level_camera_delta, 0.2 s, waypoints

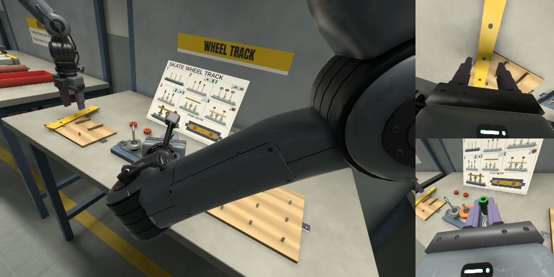R -68 280 465, -2 22 97, 100 0 3, 18. L -522 349 763, 0 100 0, 98 0 -19, 56. Base. Camera 1255, 7 49 87, 99 -14 0

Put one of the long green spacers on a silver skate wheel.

R500527500500500500482 L500500500 B500500500
